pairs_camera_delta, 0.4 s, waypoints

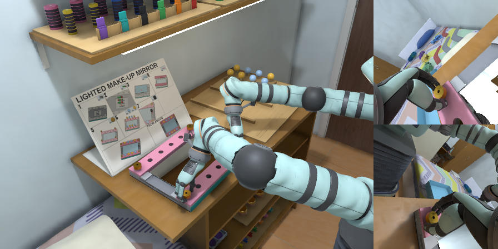R 180 77 1130, 4 83 56, -2 56 -83, 30, tips 13 18 104, 18 61 105, 3 61 105. L 1 207 953, 5 83 56, 59 -47 65, 30, tips 12 -18 104, 18 -61 105, 4 -61 105. Base. Camera 754, -5 -83 -56

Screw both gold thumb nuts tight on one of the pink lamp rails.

R: position x=+0 y=+0 z=+1 rotation rx=+0.1 ry=+0.1 rz=+0.0 grip=-23 thumb thumb_x=+1 thumb_y=+16 thumb_z=-3 index index_x=+0 index_y=-8 index_z=-1 middle middle_x=+1 middle_y=-7 middle_z=-1 | L: position x=+0 y=+0 z=+0 rotation rx=+0.0 ry=+0.1 rz=+0.0 grip=-24 thumb thumb_x=+1 thumb_y=-19 thumb_z=-5 index index_x=-1 index_y=+12 index_z=-3 middle middle_x=+0 middle_y=+9 middle_z=-2 | base forward=+0 left=+0 turn_left=+0.0
